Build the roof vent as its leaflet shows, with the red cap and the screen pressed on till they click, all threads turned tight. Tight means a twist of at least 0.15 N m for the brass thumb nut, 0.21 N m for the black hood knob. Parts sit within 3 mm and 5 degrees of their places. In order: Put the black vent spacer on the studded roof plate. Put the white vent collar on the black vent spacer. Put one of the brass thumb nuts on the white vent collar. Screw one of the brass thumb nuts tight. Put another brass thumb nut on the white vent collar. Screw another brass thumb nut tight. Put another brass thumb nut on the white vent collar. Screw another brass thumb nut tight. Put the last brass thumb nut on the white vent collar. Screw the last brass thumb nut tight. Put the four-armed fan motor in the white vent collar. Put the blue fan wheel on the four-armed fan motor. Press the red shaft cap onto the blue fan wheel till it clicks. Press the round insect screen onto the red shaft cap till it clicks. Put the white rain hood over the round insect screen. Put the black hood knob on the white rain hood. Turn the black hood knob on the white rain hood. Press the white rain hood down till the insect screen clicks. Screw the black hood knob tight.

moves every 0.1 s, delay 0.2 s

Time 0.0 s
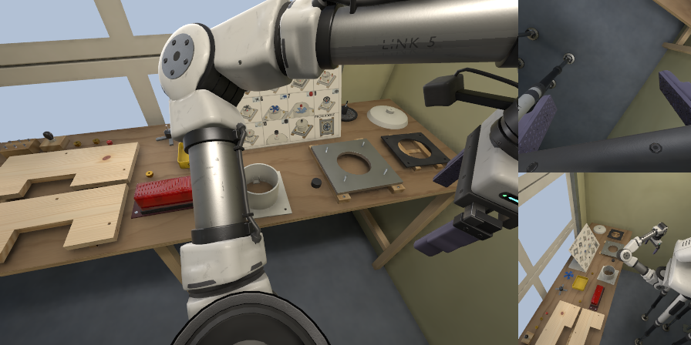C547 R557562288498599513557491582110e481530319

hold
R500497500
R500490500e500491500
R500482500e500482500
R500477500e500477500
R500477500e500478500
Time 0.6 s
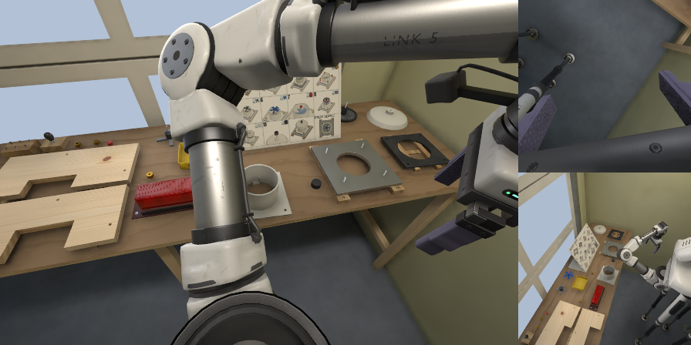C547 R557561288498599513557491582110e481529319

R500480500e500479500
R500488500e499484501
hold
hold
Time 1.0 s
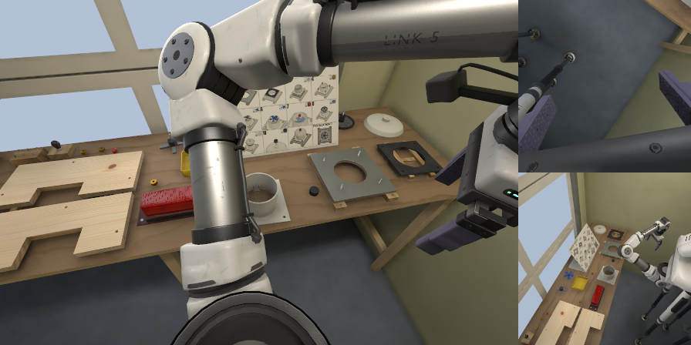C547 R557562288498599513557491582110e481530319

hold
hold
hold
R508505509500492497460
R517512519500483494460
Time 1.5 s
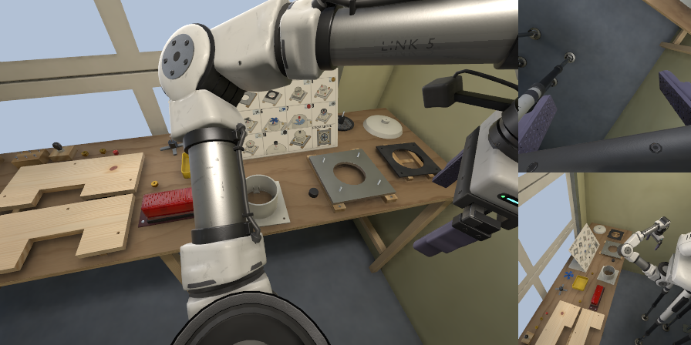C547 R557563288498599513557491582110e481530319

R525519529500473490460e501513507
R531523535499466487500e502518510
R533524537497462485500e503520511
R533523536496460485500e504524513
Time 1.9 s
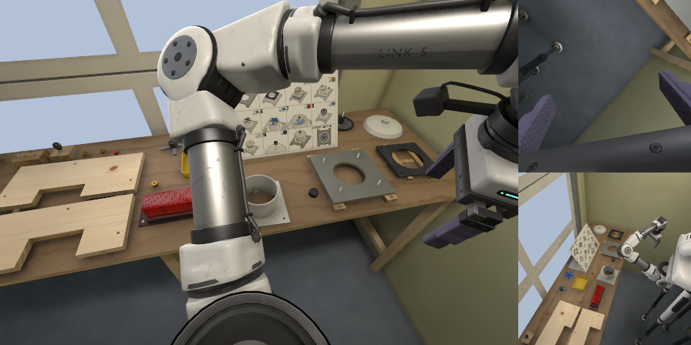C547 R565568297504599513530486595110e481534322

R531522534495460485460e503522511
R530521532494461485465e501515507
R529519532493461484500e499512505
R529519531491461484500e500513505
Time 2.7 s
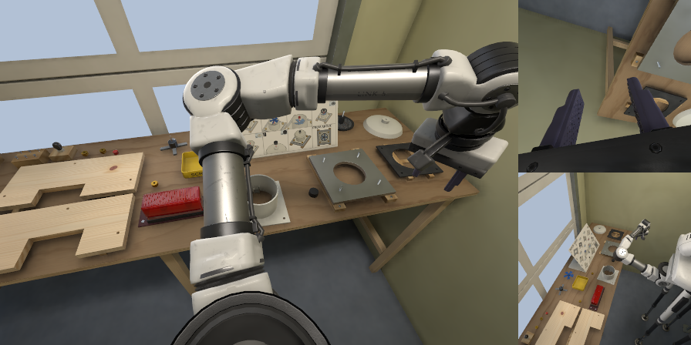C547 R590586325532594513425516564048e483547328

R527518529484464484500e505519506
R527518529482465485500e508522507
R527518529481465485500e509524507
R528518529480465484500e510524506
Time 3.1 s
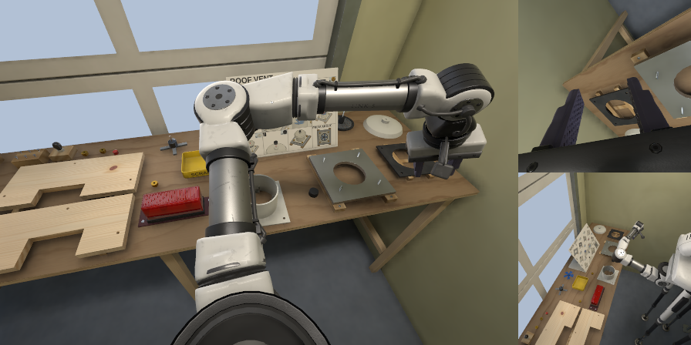C547 R601594338545588513411543511048e486555331

R528518530478466484500e510525505
R528518530477467485500
R529519531476468485500
R529519532475469485500
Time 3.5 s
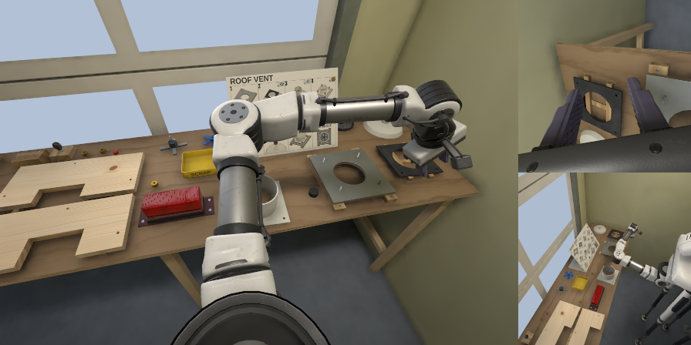C547 R614603352558580513435555448048e491565333

R530520533474470485500e520529502
R531520534473471485500e524528500
R533521536472472485500e529530498
R533522537471473485500e534531496
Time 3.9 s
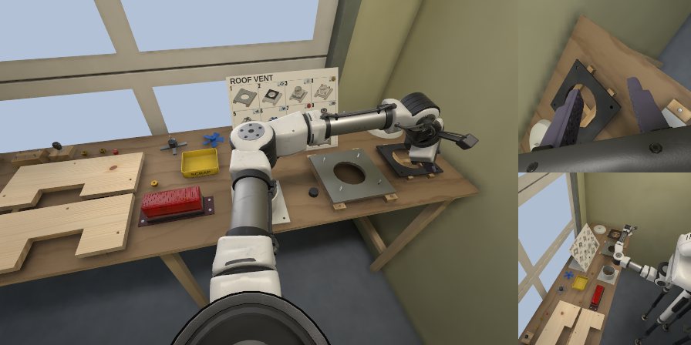C547 R625610365568573512472541413048e500578334

R531521534475478488500e535526493
R526517529482484491500e533519492
R518512520490491494500e526511494
R511507513
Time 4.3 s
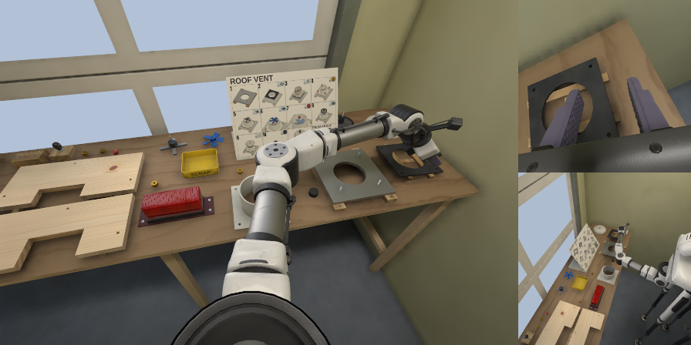C547 R638619379576564511510506401048e514589331

R505503506
hold
hold
hold
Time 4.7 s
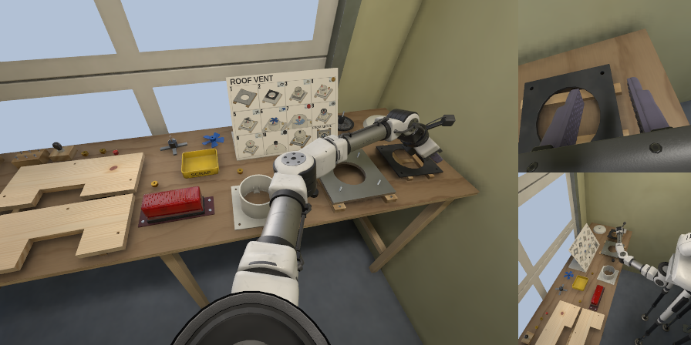C547 R642622384578561512515500401048e519590330

hold
R502514502
R505529504
R506539505
R505538505500499500500
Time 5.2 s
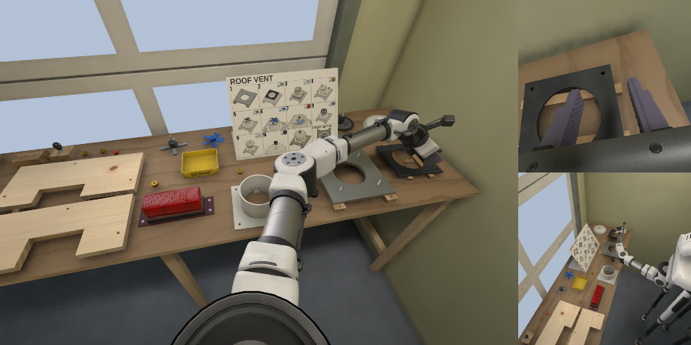C547 R642626385578561512515500401048e521594329

R504533503
R502525502
R501513501
R500505501
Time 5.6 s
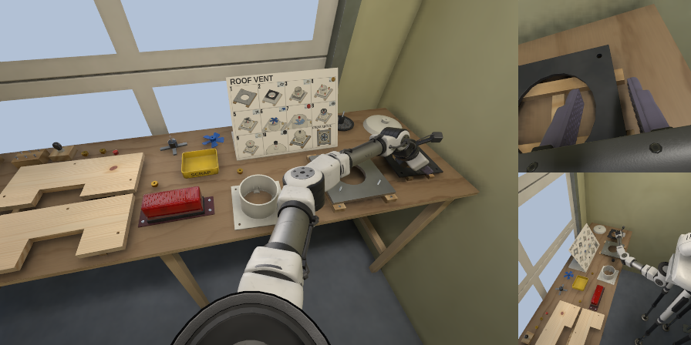C547 R644641386578561512515500401048e526600326

hold
R500500500500500500460
R500500500500500500460
R500500500500500500460
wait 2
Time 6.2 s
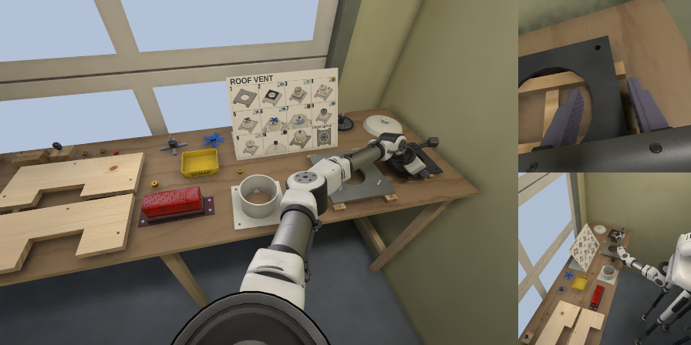C547 R644643387578561512515500401048e526601326

R500500499500500500462
hold
hold
hold
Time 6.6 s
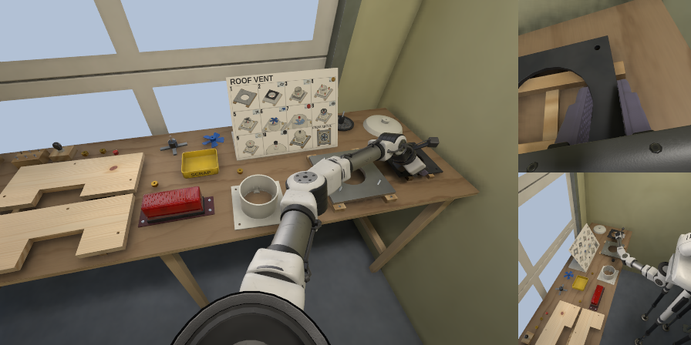C547 R644643386578561512515500401028e526601326

hold
R499482501506503502500e495486506
R498463501513507505500e492473510
R495451500523513508500
R492451498531518511500
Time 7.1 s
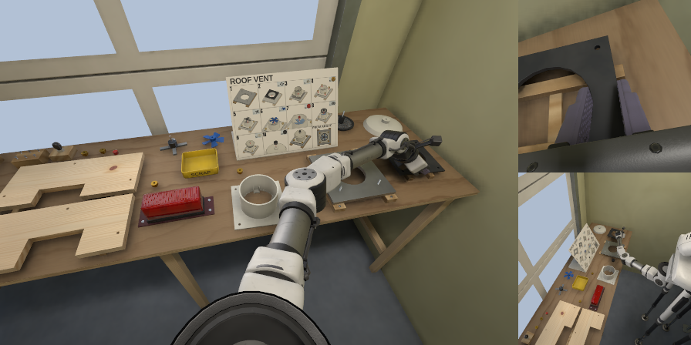C547 R644636387577563514511509401028e524595328

R488453498535521514500
R486457497535522515500e485462508
R483461496533522516500e484463506
R481464495532522518500e483465503
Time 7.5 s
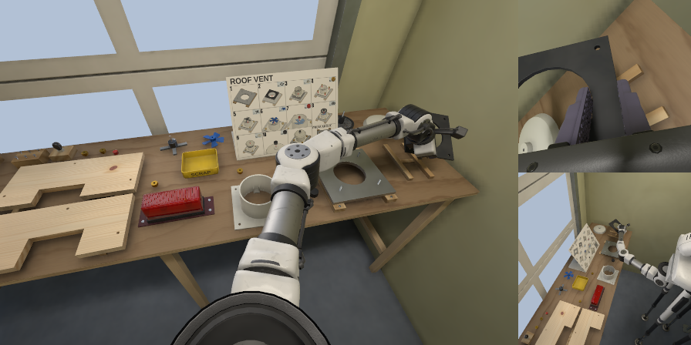C547 R640616385569568524477553418028e518581332

R480466495531523519500e484464501
R478468494531523520500e485464500
R476470493529524521500e483466498
R474471493528524522500e484467497
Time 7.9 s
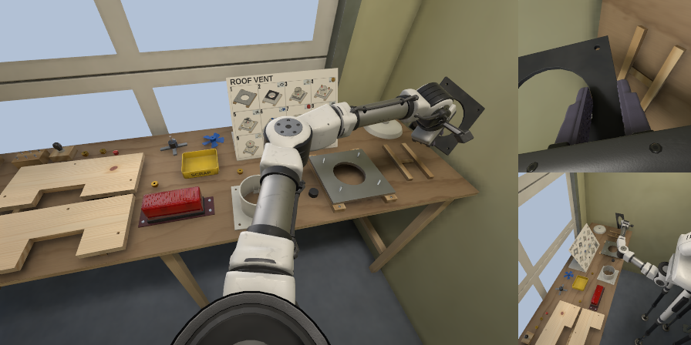C547 R631602383560572535439570463028e511566332

R472473492527524523500e482466495
R472474491526524523500e481466493
R471476491525525525500
R471478491524525526500e484480495
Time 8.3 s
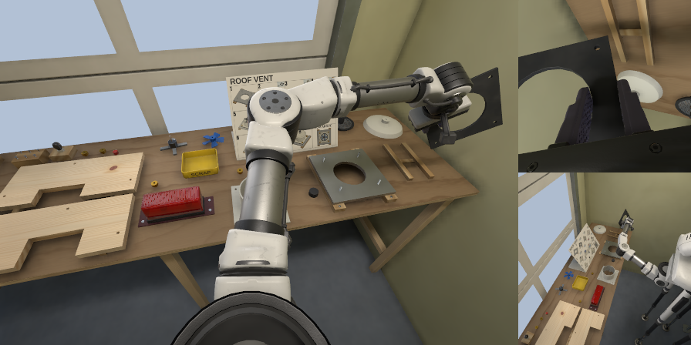C547 R619590379550574545414548515028e503551330

R473482491522525527500e486495499
R474486493521525528500e489503501
R476490494520525529500e491501500
R478492493519525529500e493500500
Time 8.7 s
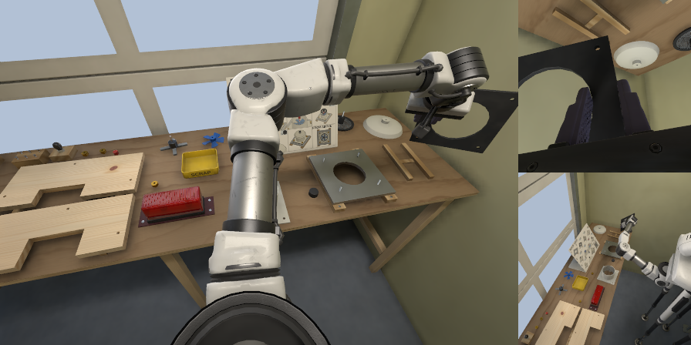C547 R607582376538575554417501556028e497547329

R480496494518525530500e494497499
R481501495516525531500e497500500
R483505495515524532500e499503501
R484509495513524533500e501505502
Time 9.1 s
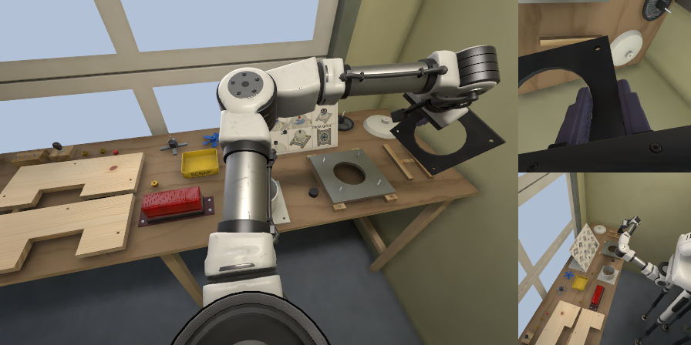C547 R598581373525574562454453575028e494546329

R486514496512524534500e502499500
R487518497510524534500e504503501
R489522498509524535500e506503501
R491527498508523535500e510501500
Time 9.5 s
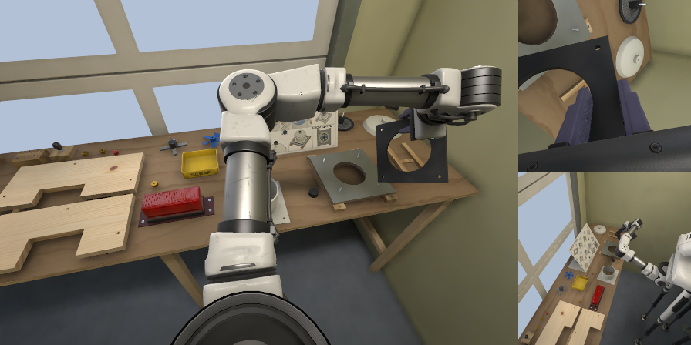C547 R592586372512572569511430571028e495547329

R493534499507523536500e513507502
R495539499505523537500e517510503
R497545500503522537500e523506501
R497548500502521537500
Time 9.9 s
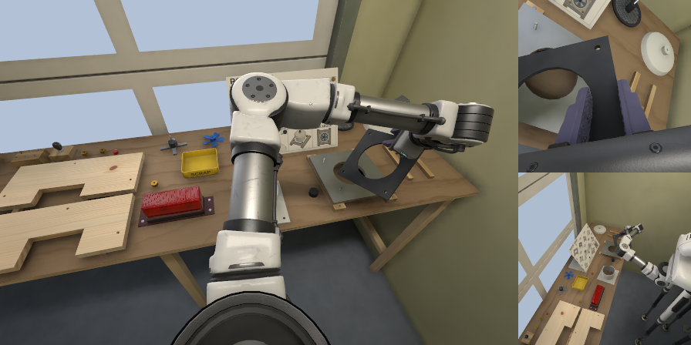C547 R589600371499567574567446550028e500550330

R497551500501520537500
R498550500500518535500
R499540500499512523500
R500526499499506510500e511508500
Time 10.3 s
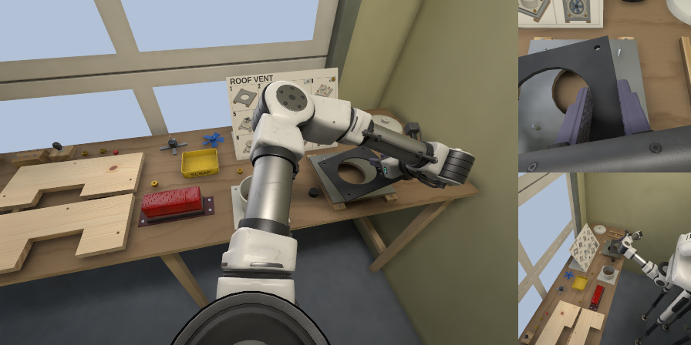C547 R588621371486562577596491525028e512554330

R499513499
R499505500500500501500
hold
hold
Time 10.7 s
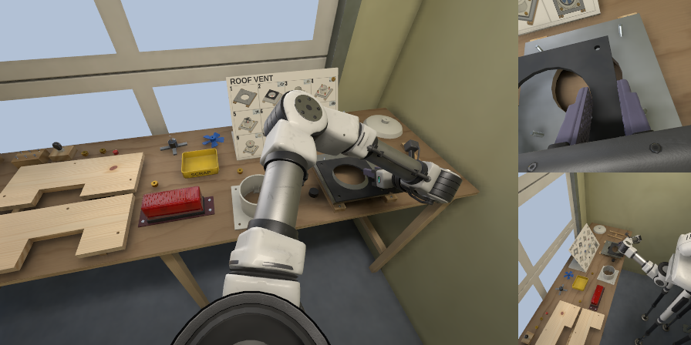C547 R588629371484561577598500520028e515556330

hold
R505500510
R510501522
R513503528501499500500
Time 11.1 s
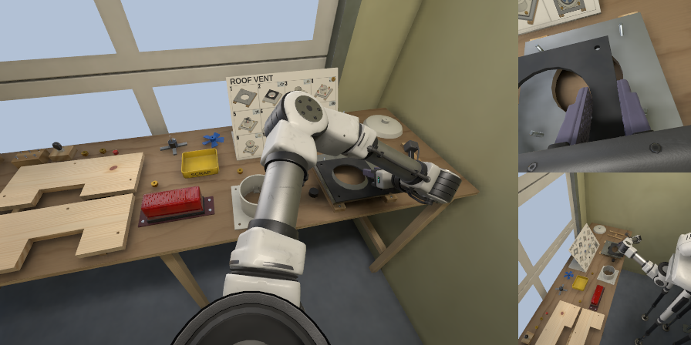C547 R588629373484561577598500520028e515557330

R513503528
R511504523
R508507516
R504505508
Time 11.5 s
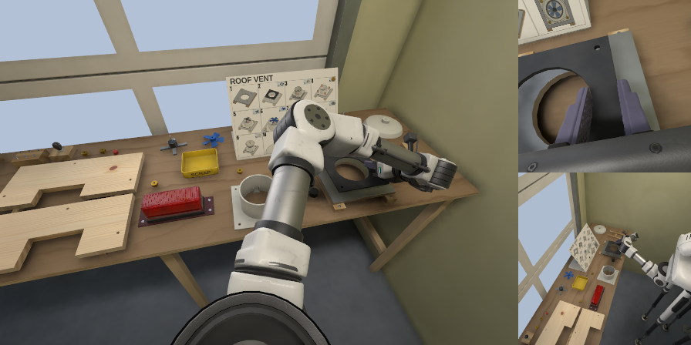C547 R593630384483561578598500522028e520561330

hold
R500499500
hold
hold
R500502500
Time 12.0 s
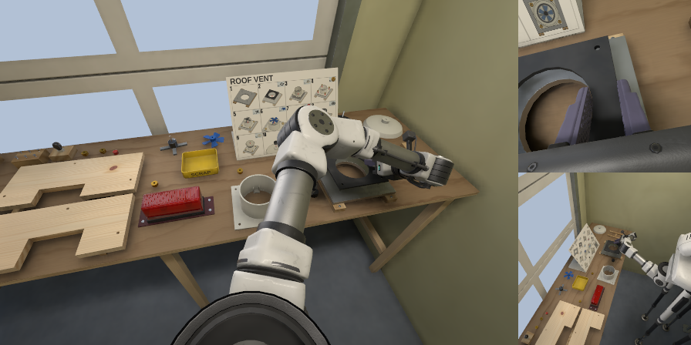C547 R594632386483561578598499521028e521563330

R500503501
R500504501e504499499
R500504500
R500504499
R500505500
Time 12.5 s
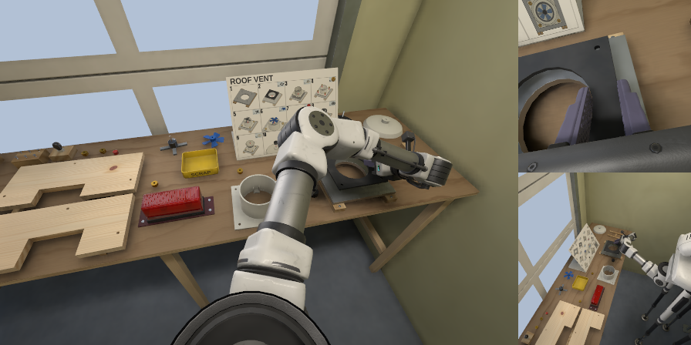C547 R594633387483561578598500522028e522563330

R500505500
R500504500
R500504500
R500504500
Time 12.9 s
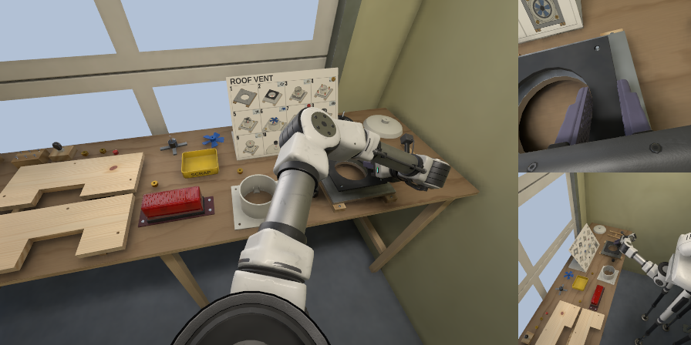C547 R594635386483561578598499521028e522564330

R500504500
R500504500
R500504500
R500505500
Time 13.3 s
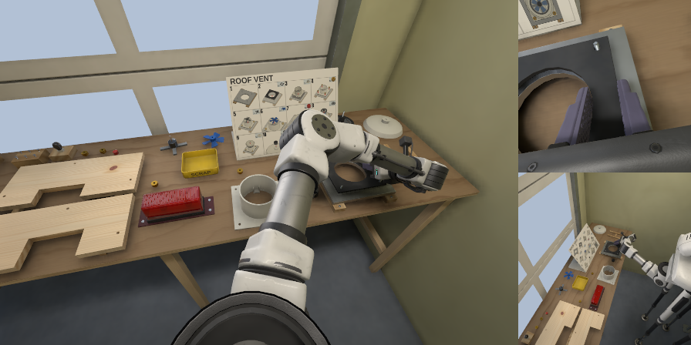C547 R594637387483561578598499521028e522566330

R499505500
R499504500
R500503500
hold
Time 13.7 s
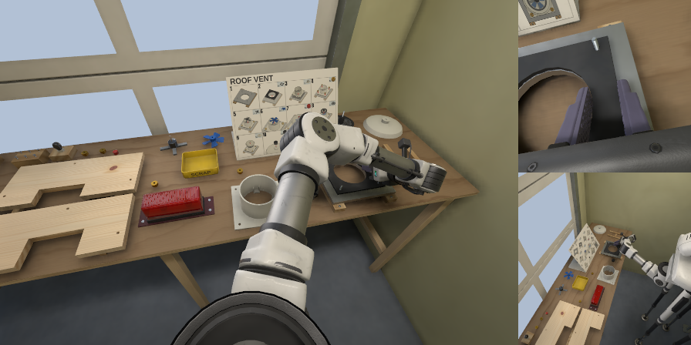C547 R594639387483560578598500521028e523567330

hold
R500500500
hold
hold
hold
R500501500500500500516
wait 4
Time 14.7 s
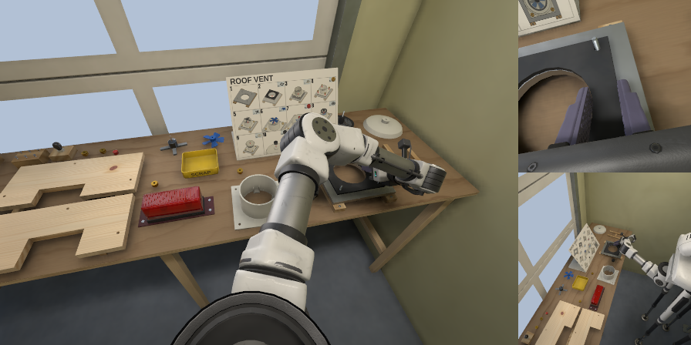C547 R594639387483560578598500521028e523567330

hold
hold
hold
R500481500
R498463499500502500486
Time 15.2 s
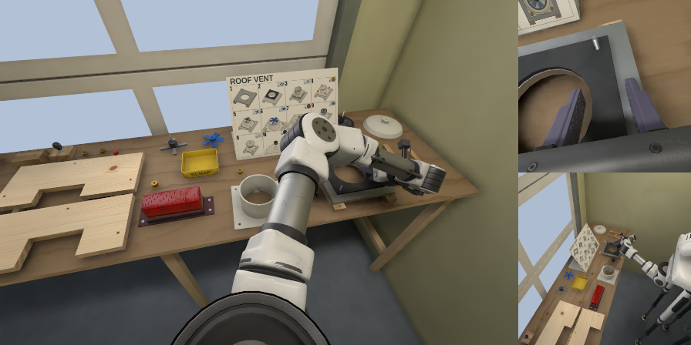C547 R594639387483560578598500521044e523567330

R491453493499512500500e467461501
R482454486498522500500e442456501
R474457481498528500500e424468500
R471463478499529499500e415485497
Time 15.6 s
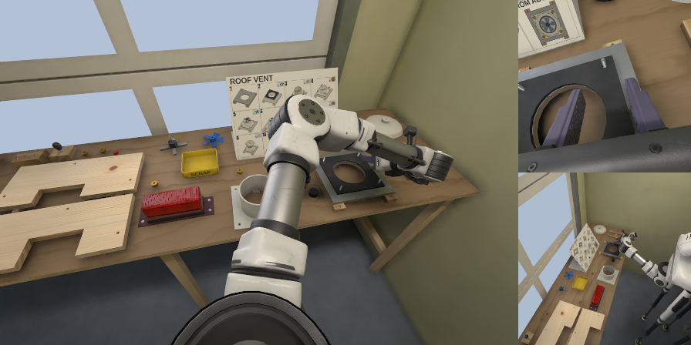C547 R591622384496561579600500505044e509553330

R470465477501529499500e413495491
R470464476503529499500e415503485
R473467478503524499500e428501480
R477473482503518499500
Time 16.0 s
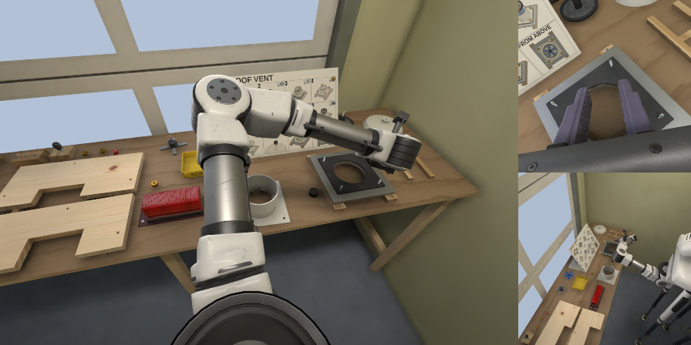C547 R578606374529560574593500464030e474549327

R487485490502510499500
hold
hold
hold
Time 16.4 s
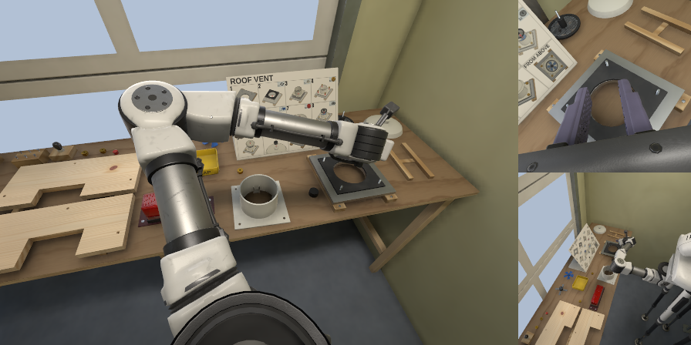C547 R572598369542558570586500449030e459548321

R500500500
hold
B499502500
B497508500
B494517500
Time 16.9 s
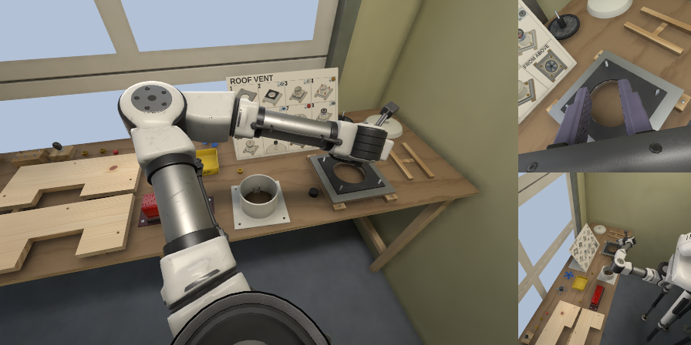C547 R572599369542558570586500449030e459548320

B490526500
B488532500
B487536500
B486537500
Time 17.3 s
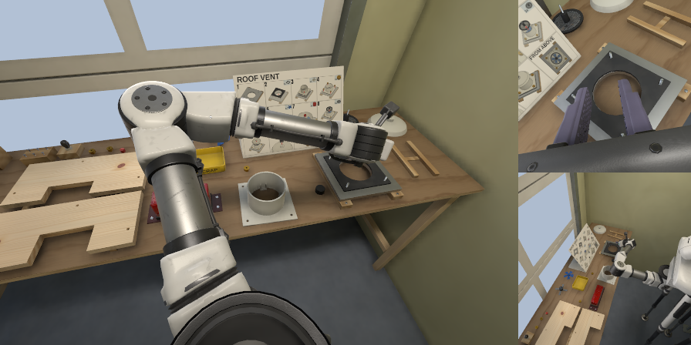C547 R572599369542558570586500449030e459548321

B487535500
B489531500
B491524500
B494516500
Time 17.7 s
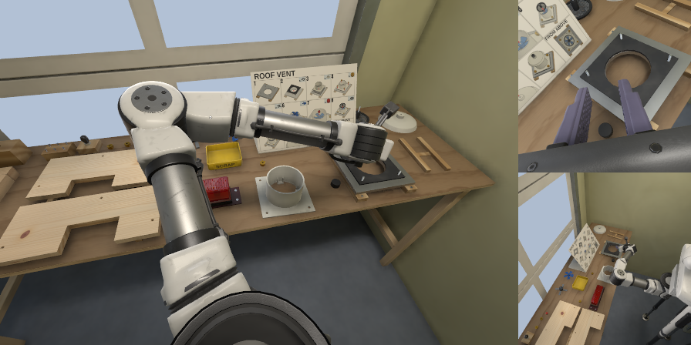C547 R572598369542558570586500449030e460548321

hold
hold
hold
hold
